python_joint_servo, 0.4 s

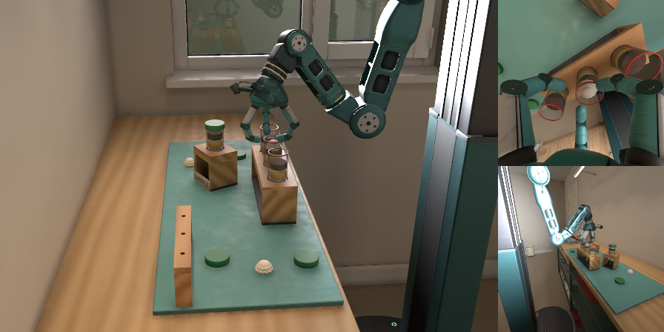R joints 6 6 136 21 -106 160, 400 7 186, 0 0 -100, -89 -46 0, 50, tips 0 -33 138, 29 17 138, -29 17 138. Torso joints 771. Base. Camera 599 1333 703, -10 -91 -40, -99 11 0
arm.servo_j([0.099, 0.109, 2.380, 0.373, -1.857, 2.791])
arm.gripper.move(0.050)
arm.move_thumb(0.000, -0.033, 0.138)
arm.move_index(0.029, 0.017, 0.138)
arm.move_middle(-0.029, 0.017, 0.138)
torso.move(0.771)
base.move(0.000, 0.000, 0.000)

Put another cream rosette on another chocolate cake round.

arm.servo_j([0.110, 0.281, 2.322, 0.376, -1.872, 2.829])
arm.gripper.move(0.051)
arm.move_thumb(0.000, -0.034, 0.139)
arm.move_index(0.030, 0.017, 0.139)
arm.move_middle(-0.030, 0.017, 0.139)
